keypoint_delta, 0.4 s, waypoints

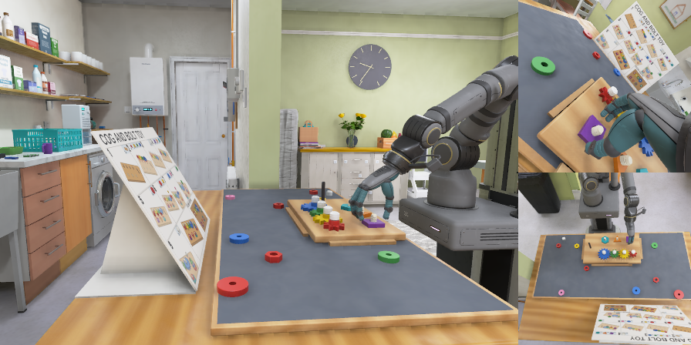R 260 207 765, 1 100 4, -100 1 -8, 47, tips 12 9 105, 17 68 105, 3 69 105. Base. Camera 265, 0 14 99, 100 -1 0

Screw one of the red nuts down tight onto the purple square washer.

R353458541494500525504500463t500499500i500503500m500502500
